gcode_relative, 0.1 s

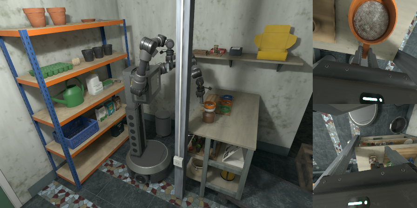R 285 -20 504, 0 0 -100, 0 100 0, 110. L 579 24 180, 17 -4 -99, -17 -99 1, 17. Base. Camera 691 -1516 969, -30 83 -47, 95 32 -4

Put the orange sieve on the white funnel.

T2 G91 G1 X-0.9 Y-0.3 Z-2.4 A0.0 B0.0 C0.0 S0.0
